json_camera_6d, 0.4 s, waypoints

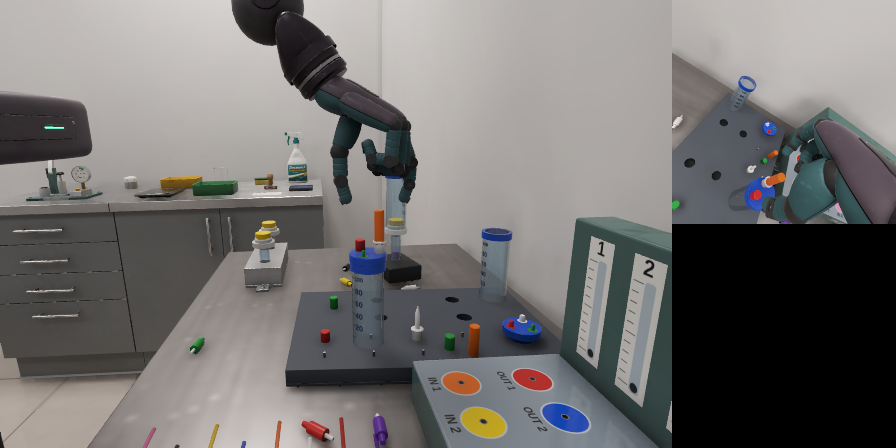R 48 -38 478, 3 97 25, 100 -1 -7, 37, tips 15 11 125, 15 82 125, 7 44 74, -10 40 66, -21 39 59. Base. Camera 290, -3 -97 -23
{"arm": {"position": [0.048, -0.038, 0.478], "rotation": [0.062, -0.247, 0.967, 0.998, -0.015, -0.068], "gripper": 0.037, "thumb": [0.015, 0.011, 0.125], "index": [0.015, 0.082, 0.125], "middle": [0.007, 0.044, 0.074], "ring": [-0.010, 0.040, 0.066], "little": [-0.021, 0.039, 0.059]}, "base": [0.000, 0.000, 0.000]}

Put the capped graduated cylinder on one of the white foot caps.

{"arm": {"position": [0.040, -0.020, 0.472], "rotation": [0.539, -0.213, 0.815, 0.841, 0.091, -0.533], "gripper": 0.037, "thumb": [0.015, 0.011, 0.125], "index": [0.015, 0.083, 0.125], "middle": [0.007, 0.044, 0.074], "ring": [-0.010, 0.040, 0.066], "little": [-0.021, 0.039, 0.059]}, "base": [0.000, 0.000, 0.000]}
